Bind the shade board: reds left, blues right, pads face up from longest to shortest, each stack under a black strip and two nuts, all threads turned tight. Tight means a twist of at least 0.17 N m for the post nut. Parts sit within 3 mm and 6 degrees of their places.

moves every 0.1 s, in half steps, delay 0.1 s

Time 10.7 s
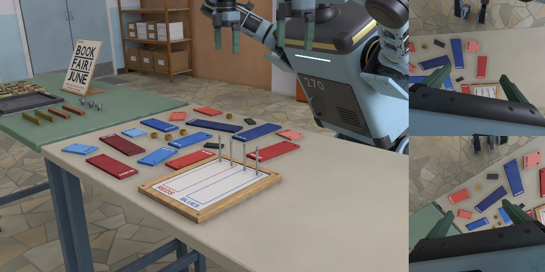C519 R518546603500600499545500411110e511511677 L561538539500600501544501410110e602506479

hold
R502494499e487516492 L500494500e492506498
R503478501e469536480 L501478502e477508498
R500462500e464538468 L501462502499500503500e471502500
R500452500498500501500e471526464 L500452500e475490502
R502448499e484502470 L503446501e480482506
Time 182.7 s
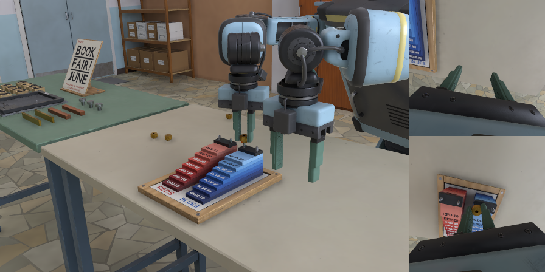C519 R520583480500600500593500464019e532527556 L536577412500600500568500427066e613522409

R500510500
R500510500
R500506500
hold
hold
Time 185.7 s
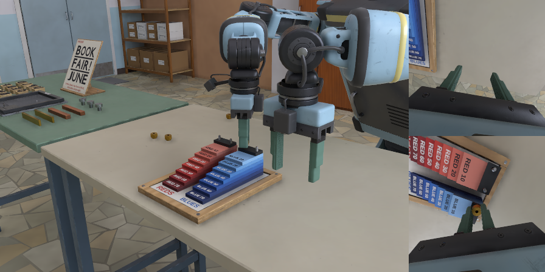C519 R520585480500600500550500587019e534519555 L537577412500600500568500427066e613522409

R500500500500610500500
R500500500500608500500e508480494
R500500500498600501500
R500500500501564502500
hold
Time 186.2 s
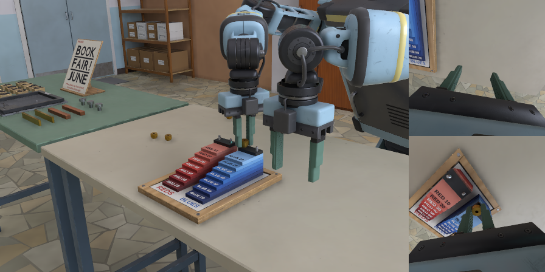C519 R520585480500600500598500518019e535515553 L537577412500600500568500427066e613522409

hold
hold
R500500500500456500510
R500500500500414500508
R500500500500398500500
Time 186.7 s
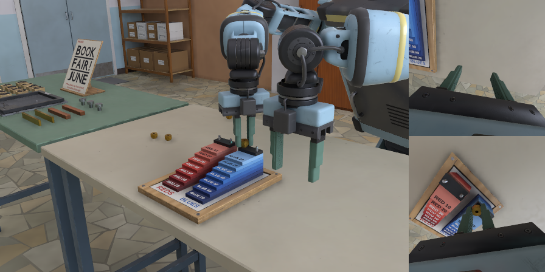C519 R520585480500600500593500536027e535516554 L536577412500600500568500427066e613522409

R500502500500396500500
R500502500502396499500
R500500500502396499500
R500500500500396500500
R498500501500398500500
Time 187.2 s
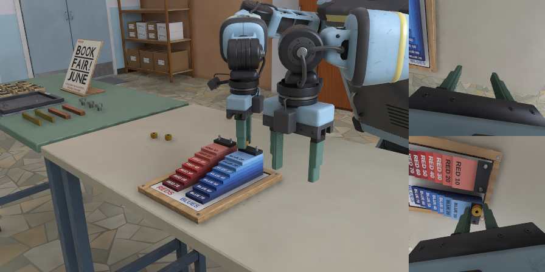C519 R520586480500600500512500599027e534520555 L536577412500600500568500427066e613522409

R500500500502398499500
R500500500502398499500
R500500500500396500500
R500500500500396500500
R500500500502396499500
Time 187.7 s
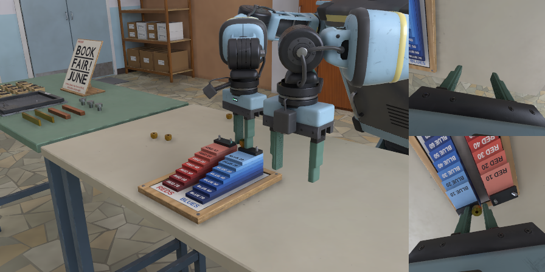C519 R520585480499600500424500565027e533522555 L536577412500600500568500427066e613522409

R500500500502398499500
R500502500502396499500
R500500500499398498500
R502500499499398498500
R500500500502396499500
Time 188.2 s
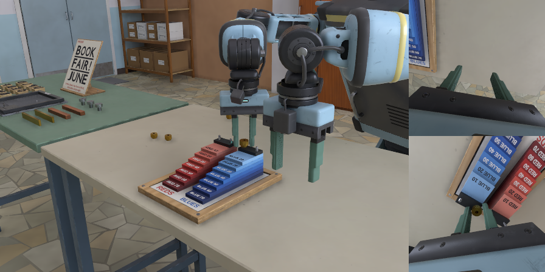C519 R520585480500600499404500474027e532525556 L536577412500600500568500427066e613522409

R500500500502396499500
R500500500502398499500
R500500500500398500500
R500500500500396500500
R500502500502396499500
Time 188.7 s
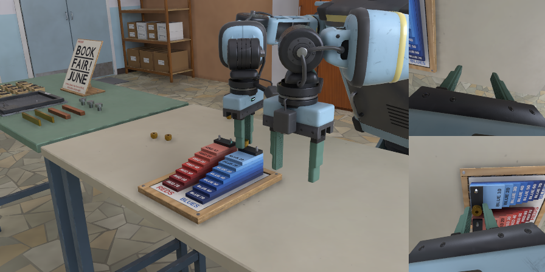C519 R520585480500600500460500409027e532527556 L536577412500600500568500427066e613522409

R500502500502406499500
R500500500500440500500
R500500500500486500473
R500500500500544500500e502490499
R500500500500588500500
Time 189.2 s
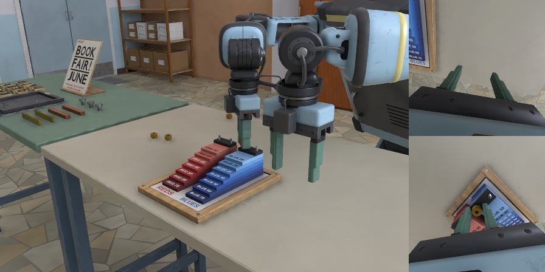C519 R520586480500600500508500400020e532526555 L536577412500600500568500427066e613522409

R500500500498606501500
R500500500498610501500
R500500500500610500500
R500500500500610500500
R500500500498610501500
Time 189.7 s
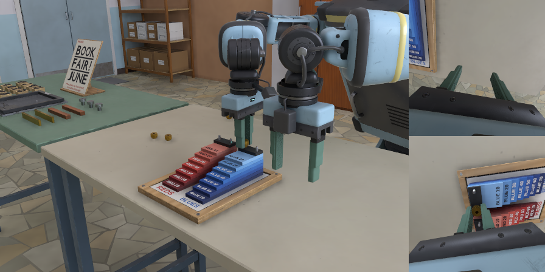C519 R520586480500600500414500448020e533525555 L536577412500600500568500427066e613522409

R500500500499610503500
R500500500499610503500e502490496
R500500500498610501500
R500500500498610501500
R500500500501610502500
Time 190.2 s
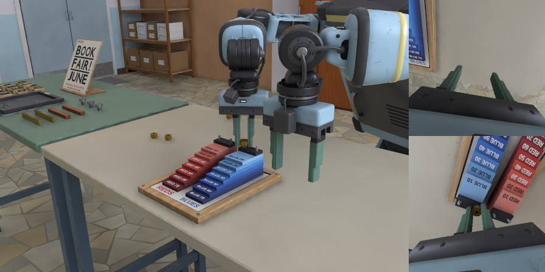C519 R520586480500600500408500539019e533523555 L537577412500600500568500427066e613522409

R500500500501610502500e505486497
R500500500499608503500
R500500500499608503500
R500500500500610500500
R500500500500610500500
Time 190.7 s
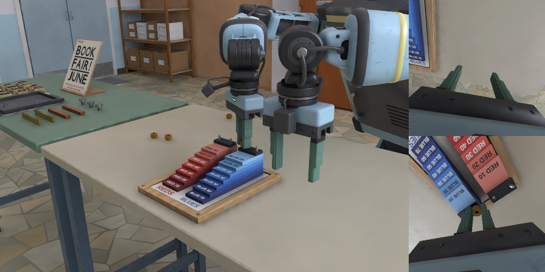C519 R520586480500600500498500600019e534521555 L536577412500600500568500427066e613522409

R500500500498610501500
R500500500498610501500
R500500500498610501500
R500500500498610501500e506482494
R500500500500602500500
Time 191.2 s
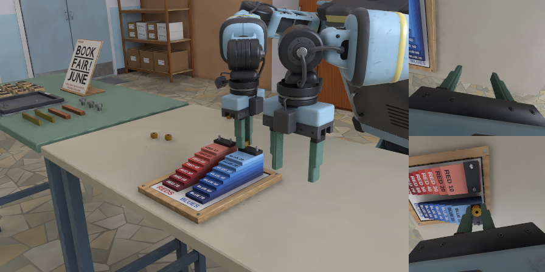C519 R520586480500600500585500552019e534518554 L536577412500600500568500427066e613522409

R500500500500562500500
R500500500501522502500
hold
R499500498500500500500
hold
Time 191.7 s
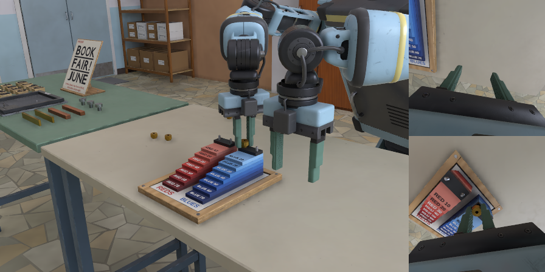C519 R520586480500600500596500526019e535517553 L537577412500600500568500427066e613522409

hold
R500500500500456500510
R500500500500412500508
R500500500500396500500
R500498500500394500500
R500500500502394499500
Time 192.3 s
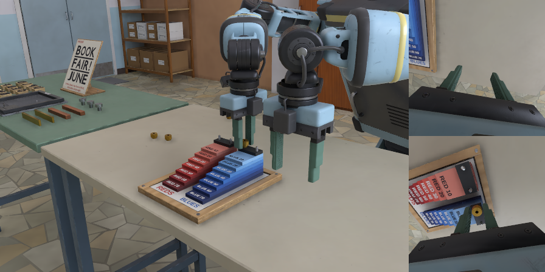C519 R520586480500600500563500578027e534519554 L536577412500600500568500427066e613522409

R500500500502396499500
R500500500502396499500
R500500500502396499500
R500502500502396499500
R500500500499394498500
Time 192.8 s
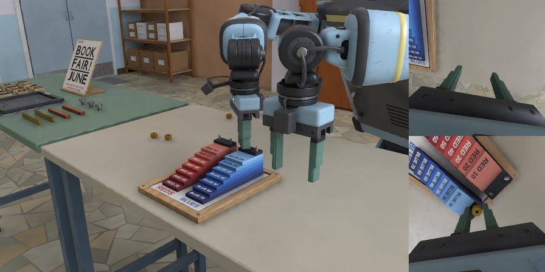C519 R520586480500600501469499595027e533522554 L536577412500600500568500427066e613522409

R500500500499394498500
R500500500500396500500
R500500500502396499500
R500500500502396499500
R500500500500394500500
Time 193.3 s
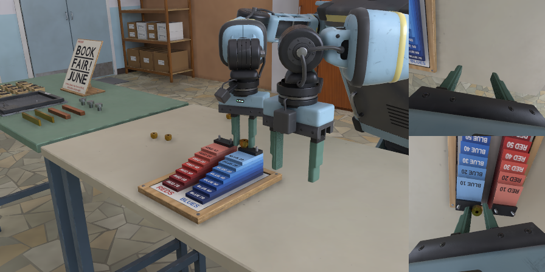C519 R520586480500600500403500525027e533524555 L536577412500600500568500427066e613522409

R500500500500394500500
R500500500502396499500
R500500500502396499500
R500500500502396499500
R500500500502394499500
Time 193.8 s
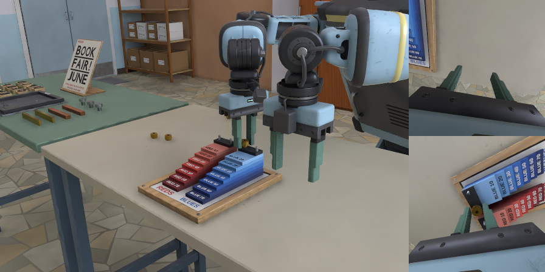C519 R520586480500600500427500432027e532526555 L536577412500600500568500427066e613522409

R500500500499394498500
R500500500501394497500e500500500
R500500500502396499500
R502500499500402500500
R500500500500438500500
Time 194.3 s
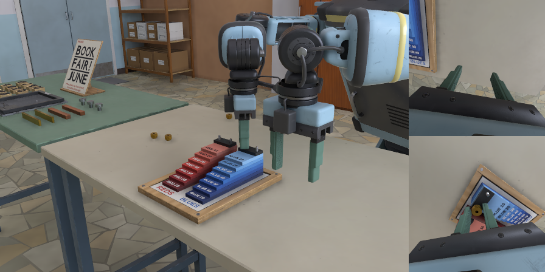C519 R520586480500600500526500403027e532527556 L536577412500600500568500427066e613522409

R498500501500486500473
R500500500500544500500
R500500500500588500500
R500500500500606500500
R500500500498610501500
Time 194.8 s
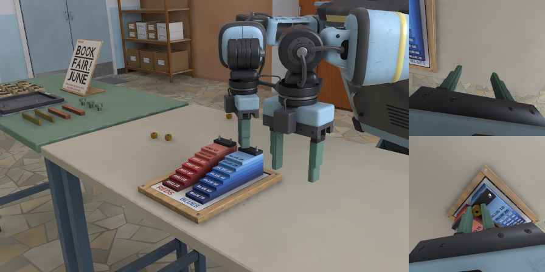C519 R520585480500600500491500400019e532527555 L536577412500600500568500427066e613522409

R500500500499610503500e502488499
R500500500498610501500
R500500500498610501500 L500500500
R500500500498610501500
R500500500501610502500
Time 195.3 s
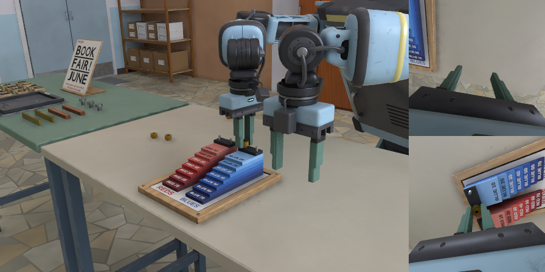C519 R520586480500600500405500468019e532525556 L536577412500600500568500427066e613522409

R500500500501608502500
R500500500499610503500
R500500500499610503500e503484501
R500500500498608501500
R500500500498610501500
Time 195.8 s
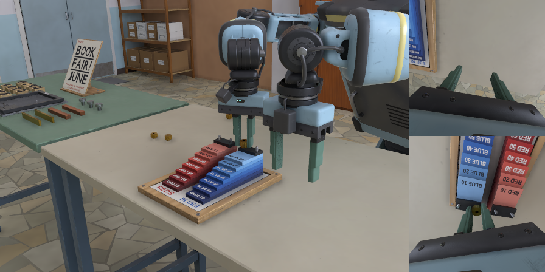C519 R520586480500600500424500565019e533522555 L536577412500600500568500427066e613522409

R500500500501610502500
R500500500500610500500
R500500500498610501500
R500500500499610503500
R500500500501610502500
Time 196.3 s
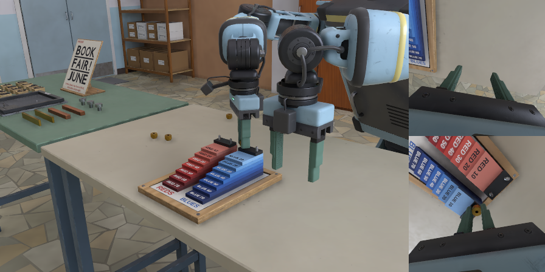C519 R520586480500600500519500598019e534520555 L536577412500600500568500427066e613522409

R500500500500610500500
R500500500498608501500
R500500500498600501500e504486495
R500500500500564500500
R500500500500522500500
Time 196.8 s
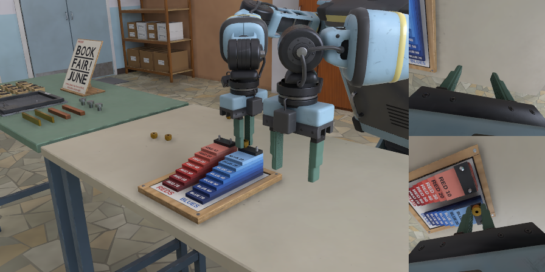C519 R520586480500600500588500547019e535518554 L536577412500600500568500427066e613522409

hold
hold
R500500500500456500510
R500500500500410500508
R500500500502396499500
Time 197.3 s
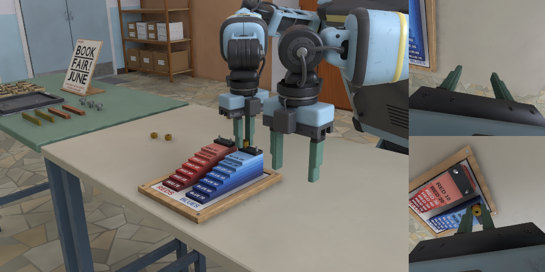C519 R520586480500600500576500565019e534519554 L536577412500600500568500427066e613522409

R500500500502394499500
R500500500502394499500
R500500500501394497500
R500500500501394497500
R498500501500400500500
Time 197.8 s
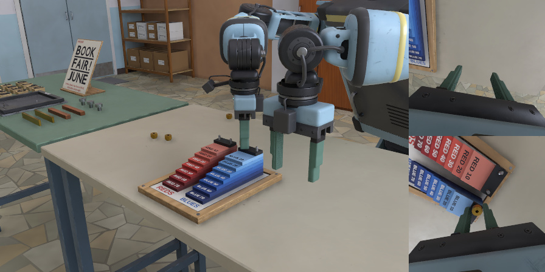C519 R520586480500600500486500599027e533522555 L536577412500600500568500427066e613522409

R500500500500440500500
R500500500500486500473
R500500500500536500500
R500500500500576500500
R500500500498592501500e502486496
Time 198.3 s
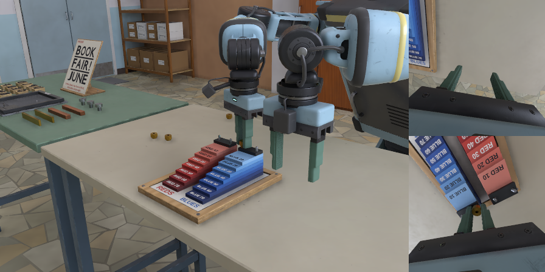C519 R520586480500600500478500598019e533522555 L536577412500600500568500427066e613522409

R500500500498596501500
R500500500500594500500
R500500500500594500500
R500500500500594500500
R500500500499596503500
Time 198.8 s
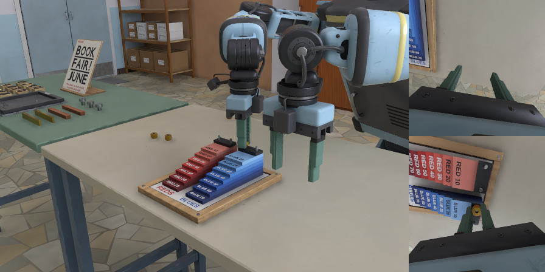C519 R520586480500600500555500583019e534519554 L536577412500600500568500427066e613522409

R500500500499596503500
R500500500498588501500
R499500498500554500500
hold
R500500500500504500500
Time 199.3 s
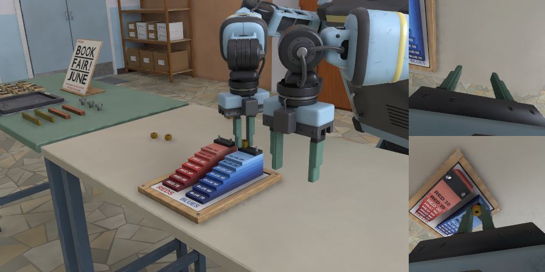C519 R520586480500600500596500528019e535518554 L537577412500600500568500427066e613522409

hold
hold
R500500500500500500510
R500500500500500500509
hold
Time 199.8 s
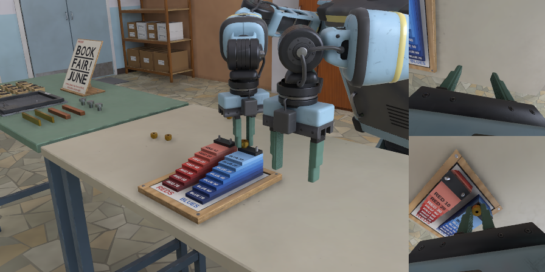C519 R520586480500600500596500528029e535518554 L536577412500600500568500427066e613522409

hold
R500498500
R500484500
R500472500
R499474506500496500500
R498484516500490500500
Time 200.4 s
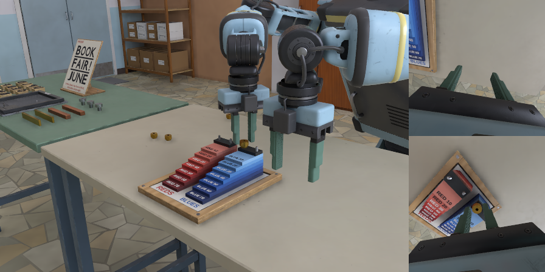C519 R520581480500600500596500529028e535515555 L536577412500600500568500427066e613522409

R498492537500474500500
R499498563500458500506
R498500590500440500500e466476590
R497500608502426499500
R497500618502422499500
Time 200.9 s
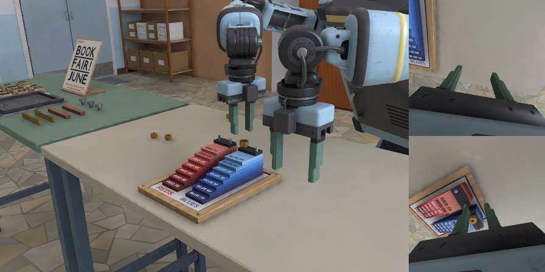C519 R519580500499600500573501568034e527510575 L536576412500600500568500427066e613522409

R500502618501420497500
R498500619501418497500
R498500619502418499500
R498498619502420499500
R498498619502420499500
